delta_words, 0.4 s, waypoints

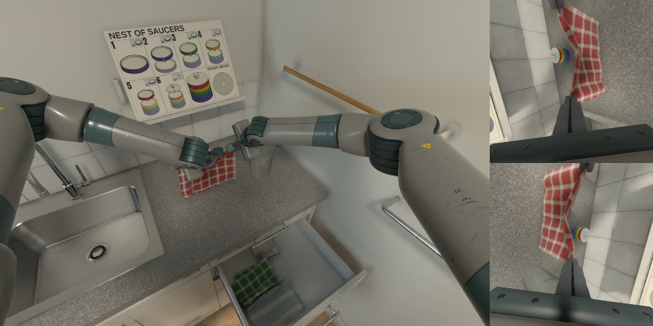R -44 543 686, -35 72 60, -35 -70 63, 3. L -221 542 583, -35 72 60, 36 70 -62, 3. Base. Head 10 42. Camera 1672, 0 67 74, 100 0 0

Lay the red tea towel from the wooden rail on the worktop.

R right 56 down 104 near 98 tipaway 1 close 3 L right 56 down 105 near 97 tipaway 1 close 3 B500500500 E499500
